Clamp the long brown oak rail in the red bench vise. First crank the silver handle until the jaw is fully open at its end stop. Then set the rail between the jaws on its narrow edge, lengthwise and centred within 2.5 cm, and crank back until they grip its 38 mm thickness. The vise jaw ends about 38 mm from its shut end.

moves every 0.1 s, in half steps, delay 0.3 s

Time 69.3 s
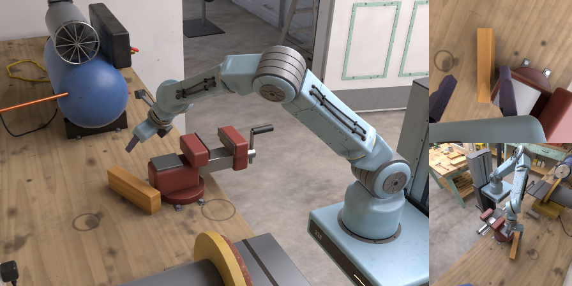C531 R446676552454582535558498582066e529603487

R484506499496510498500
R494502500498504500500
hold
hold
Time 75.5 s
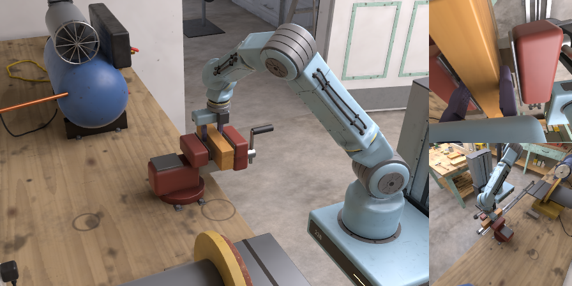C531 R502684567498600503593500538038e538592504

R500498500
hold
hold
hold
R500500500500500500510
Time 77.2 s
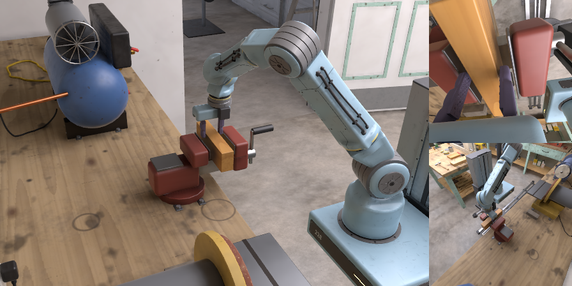C531 R503676568498600503593500538044e542588503

R530478498482472503500
R528494494483468507496
R527498492483468509500
R527498492483470511497
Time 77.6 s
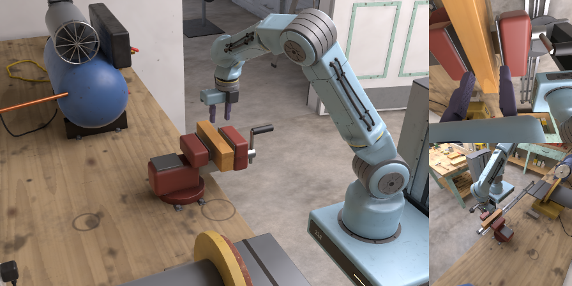C531 R509667567497600494586506550037e550583507

R526498494483470513500
R526498494483470515496
R525496492483470517500
R525496492486470519497
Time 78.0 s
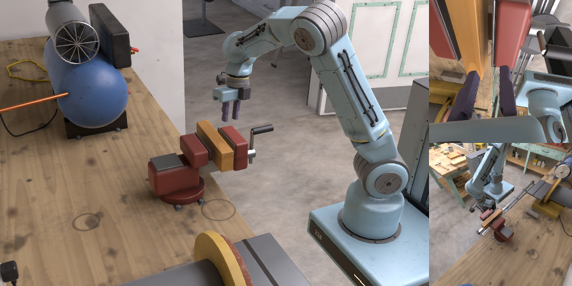C531 R515667566491598480571520567030e556580513

R526498494488472521500
R526498494488474523496
R524498494490474525500
R524496494492476527497
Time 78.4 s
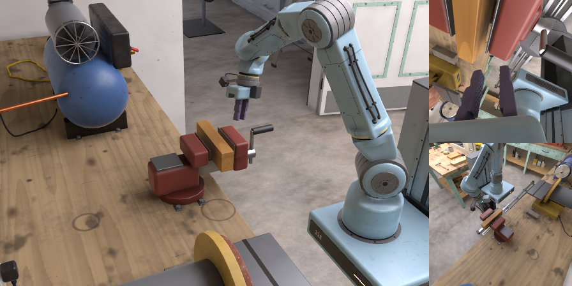C531 R520666564484593467550537578024e562578518

R524496494494476529500
R526496494494478529496
R524496496496480530500
R524498496499480532497
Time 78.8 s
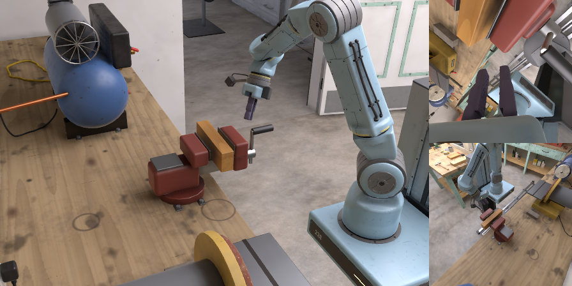C531 R526665563473586457526549583017e567576522

R524498496503480532500
R522496496505482532500
R522496494505484532500
R522496496507486534497
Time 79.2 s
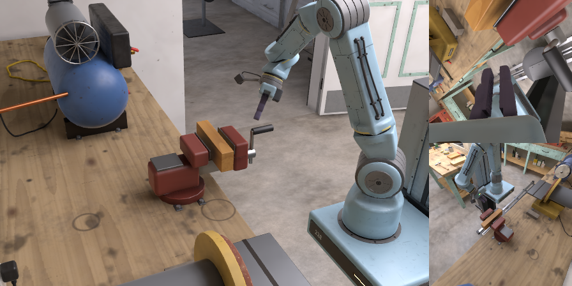C531 R531665562460578451501553585010e571575525

R522496498511486533500
R524500498513488533495
R524510498513490533500
R524532502512492529500
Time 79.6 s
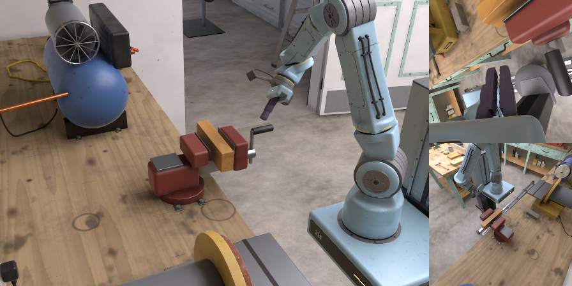C531 R536664561448569450478545586004e576574527

R527568506507494517500
R525592510502498506500
R519592514502500502500
R512570521
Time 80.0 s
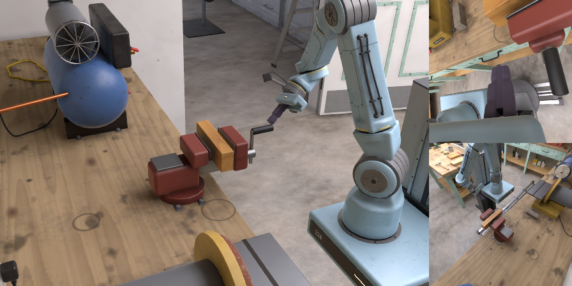C531 R541671561437562452465532588000e573577534

R499532534
R487498543
R482480546
R478480554
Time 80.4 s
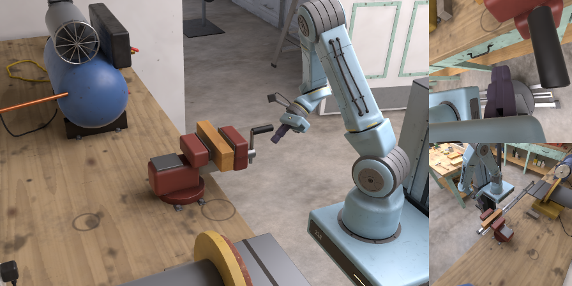C531 R544686566437561453464531588000e563586547

R470484573500500500500
R463502587
R463532587
R466562577
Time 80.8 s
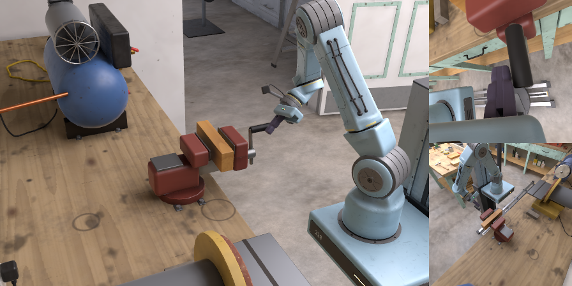C531 R539682578437561452464532588000e563588551

R473588560
R485602533e459580558
R498610500
R508606473
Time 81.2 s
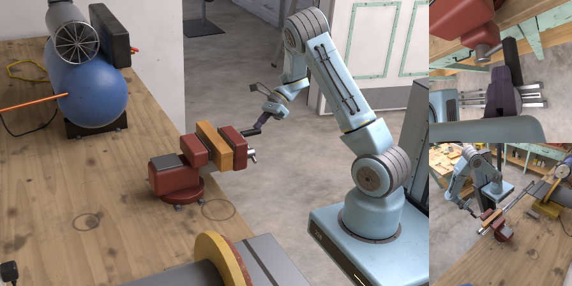C531 R532694594437561452464532588000e557602564

R518594450
R525586432
R531572417
R535546407
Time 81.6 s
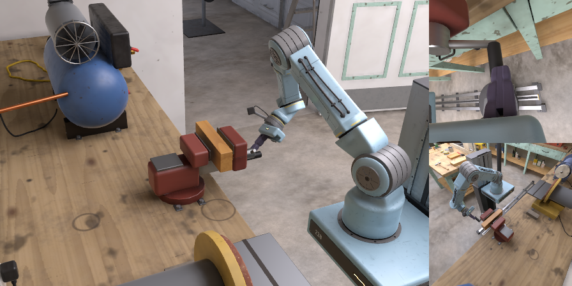C531 R533716590437561452464532588000e549616572

R536512401
R536474403e489472469
R533440411e500442454
R526418428e515420443
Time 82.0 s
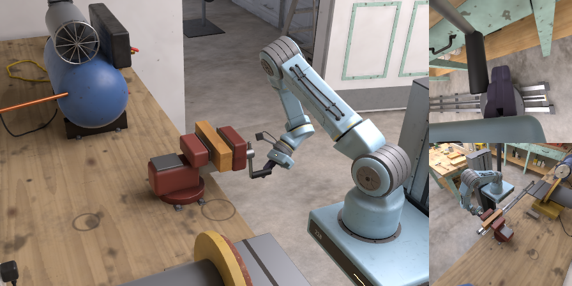C531 R540726572437562453464531588000e545621572

R518402446e530404429
R508392469e544394420
R494392500e556400421
R482398532e557418431
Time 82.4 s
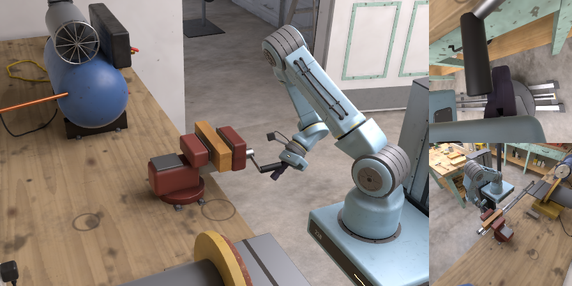C531 R546710557437562453464531588000e548605561

R471412561
R462428579
R457444594
R458466600
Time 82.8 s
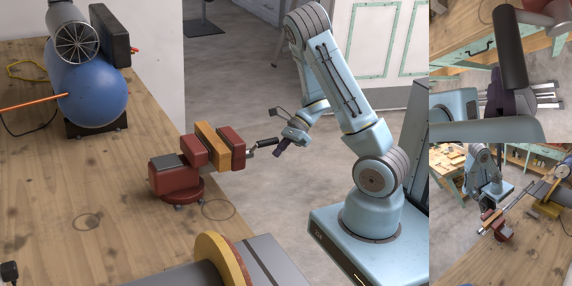C531 R544690562437561452464532588000e559589547

R458498604
R461534593
R464564579
R474584556
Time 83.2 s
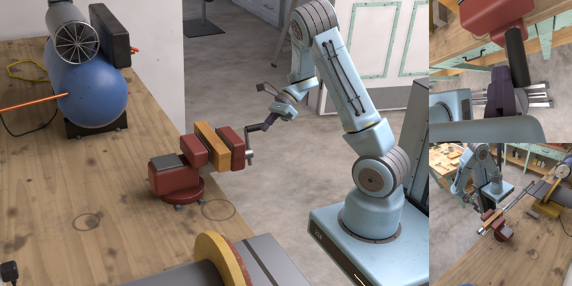C531 R535683582438562452464532588000e559591552

R486598531
R495592508e467568539
R502572496e472552524
R503546492
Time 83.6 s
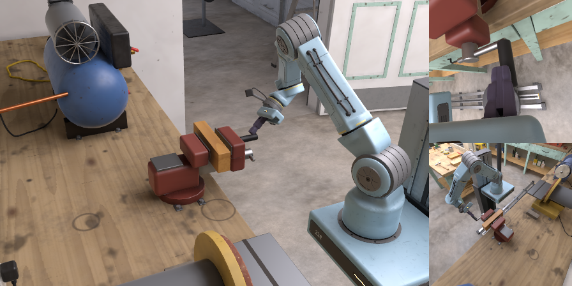C531 R530700594437561452464532588000e553606566

R503522492
R500508498
hold
hold
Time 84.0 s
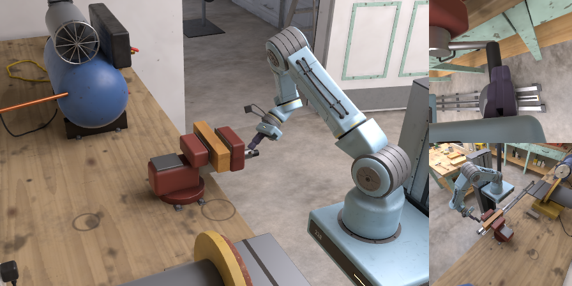C531 R530710593437561452464532588000e549614570

R506526479
R515554459
R523568436
R528566423
R535548409
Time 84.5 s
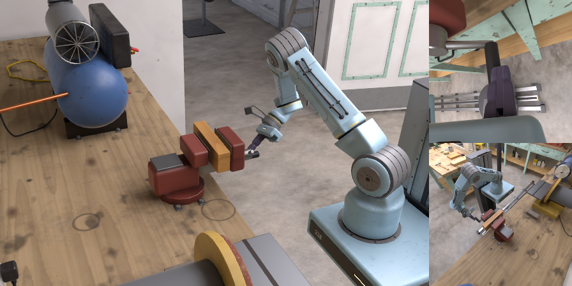C531 R531714591437561452464531588000e547617571

R536522403
R536482403e486480471
R533448411
R526424426
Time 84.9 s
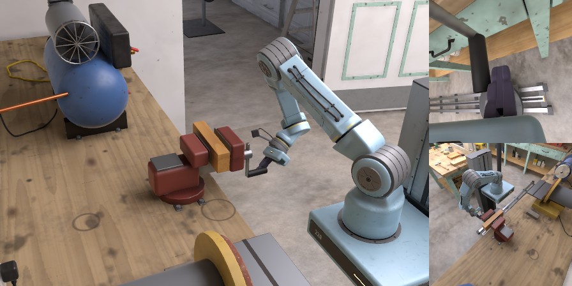C531 R537726575437562453464531588000e542622570

R521408440
R511396463
R501390488
R486396521
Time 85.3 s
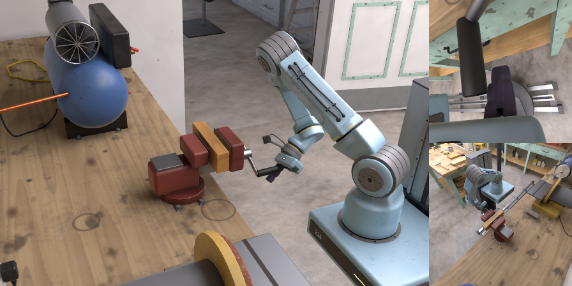C531 R544715558437562453464531588000e544608560

R474410548e548440448
R466422573e534464469
R461438585
R458460596
